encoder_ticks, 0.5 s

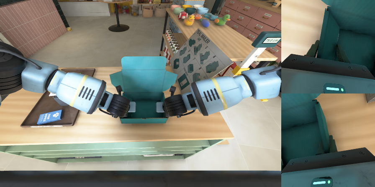R joints 123 27 -127 113 -133 60 -75, 512 -131 22, 47 0 -88, 0 -100 0, 9. L joints 125 17 -128 110 -131 60 -69, 511 78 29, 49 -1 -87, -1 -100 1, 55. Torso joints 391. Base. Head 0 50. Camera 195 0 539, 64 0 -77, 0 -100 0
3448,2353,601,3331,529,2727,1200,9,3471,2246,593,3299,562,2727,1262,55,391,0,0,2048,2048,2621

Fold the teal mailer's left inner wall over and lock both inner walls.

3437,2351,598,3326,510,2726,1210,8,3468,2244,585,3300,546,2744,1271,15,391,0,0,2048,2049,2621
